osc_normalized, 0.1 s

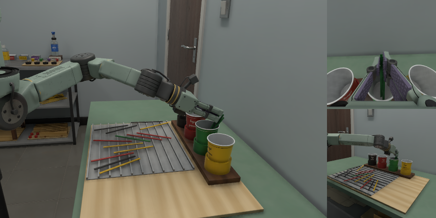R 871 -19 161, 91 -3 -42, -4 -100 0, 7. Base. Camera 539 -736 455, 20 92 -35, 98 -20 4

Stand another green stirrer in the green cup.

[0.004, 0.002, 0.002, 0.000, 0.003, -0.005, 0.79, 0.000, 0.000, 0.000]
